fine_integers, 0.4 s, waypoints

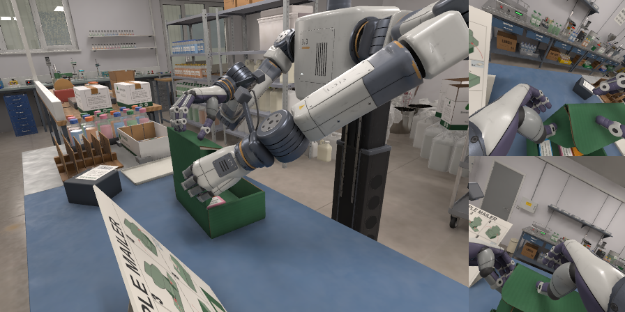R 575 117 256, 49 35 -80, 83 10 55, 36, tips 15 18 124, 21 69 126, 4 69 125, -13 70 122, -27 72 109. L 583 191 173, 1 -85 -52, -98 -12 18, 31, tips 15 -22 124, 21 -68 125, 4 -68 124, -12 -70 122, -28 -72 109. Base. Camera 743 761 428, -37 -86 -35, -91 41 -5
57515,11723,25583,17785,21962,9174,3625,1476,1792,12445,2100,6931,12556,431,6903,12503,-1263,6971,12170,-2711,7176,10915,58259,19122,17339,17456,-13895,7937,3108,1485,-2177,12399,2130,-6781,12503,415,-6789,12435,-1215,-7008,12156,-2807,-7202,10900,0,0,0

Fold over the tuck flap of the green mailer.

57746,11814,25280,17944,22375,9282,5700,1624,463,12440,2094,7589,12557,430,7583,12504,-1264,7638,12173,-2710,7846,10917,55549,21392,16485,17137,-15860,8736,2335,1465,-2692,12406,2079,-6651,12494,417,-6666,12479,-1216,-6590,12161,-2705,-6749,10897,0,1,-1
